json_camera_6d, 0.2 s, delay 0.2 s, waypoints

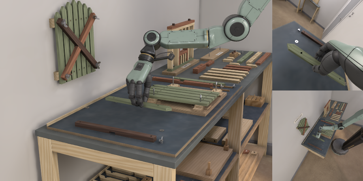R 23 45 1547, 3 95 30, -55 27 -79, 24, tips 19 33 149, 31 76 150, 8 76 150, -13 51 68. Base. Camera 580, -2 -96 -29
{"arm": {"position": [0.023, 0.045, 1.547], "rotation": [0.833, 0.147, -0.533, -0.552, 0.266, -0.790], "gripper": 0.024, "thumb": [0.019, 0.033, 0.149], "index": [0.031, 0.076, 0.150], "middle": [0.008, 0.076, 0.150], "ring": [-0.013, 0.051, 0.068]}, "base": [0.000, 0.000, 0.000]}

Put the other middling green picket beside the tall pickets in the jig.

{"arm": {"position": [0.048, 0.004, 1.572], "rotation": [0.539, 0.243, -0.806, -0.841, 0.218, -0.496], "gripper": 0.010, "thumb": [0.021, 0.053, 0.143], "index": [0.030, 0.068, 0.148], "middle": [0.007, 0.067, 0.147], "ring": [-0.013, 0.051, 0.067]}, "base": [0.000, 0.000, -0.001]}
